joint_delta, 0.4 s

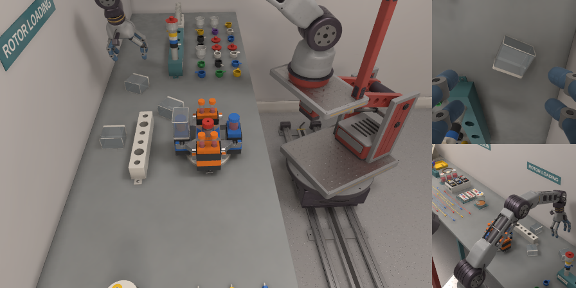R joints 20 48 63 -16 76 13, 912 -297 191, -19 -22 -96, 88 -47 -7, 90, tips 18 -53 146, 18 53 147, -18 53 146, -18 -53 147. Torso joints 376. Base. Camera 1157 858 785, -34 -65 -68, -89 46 0

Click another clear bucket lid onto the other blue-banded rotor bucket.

R521594410486536710501t500500500i500500500m500500500r500500500 B500500500
